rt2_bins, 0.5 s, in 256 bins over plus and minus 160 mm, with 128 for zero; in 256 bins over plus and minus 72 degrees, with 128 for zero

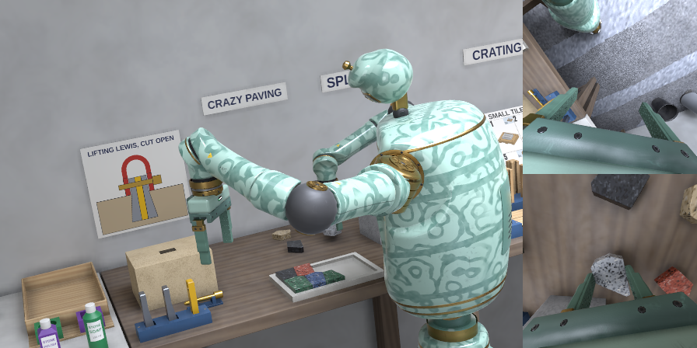R 399 -416 853, 0 -1 -100, 84 -55 0, 54. L 416 421 1108, 0 0 -100, 0 100 0, 110. Base. Camera -194 1691 1608, 35 -90 -25, -94 -32 -14

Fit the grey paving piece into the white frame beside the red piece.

0 115 227 151 128 128 175 153 128 128 128 128 128 128 0 128 128 128
